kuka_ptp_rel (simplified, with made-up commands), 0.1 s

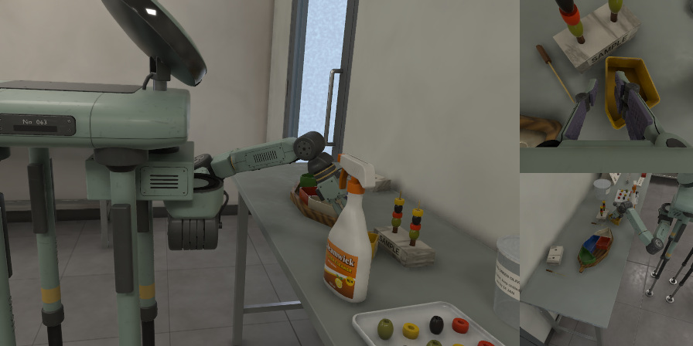R joints -91 91 64 128 78 73 -9, 656 98 994, 52 -31 -80, -51 -86 0, 28. Torso joints 618. Base. Camera 230 -892 1416, 15 95 -27, 99 -14 5

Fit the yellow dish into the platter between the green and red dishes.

PTP_REL {A1 -0.05, A2 -0.40, A3 0.73, A4 0.27, A5 0.72, A6 -0.36, A7 0.01}
